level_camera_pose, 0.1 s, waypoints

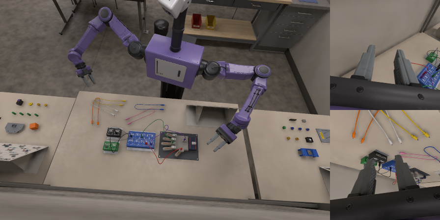R -490 955 710, 34 79 -51, 68 17 71, 36. L 293 786 214, -76 24 -61, -62 0 78, 36. Base. Camera 1960, 5 88 47, 100 -6 0
R378739428534579449568517571036 L573697304424524439438500578036 B500500500

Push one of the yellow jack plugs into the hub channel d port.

R383740426541579453539531587036 L573697304424523440438501579036
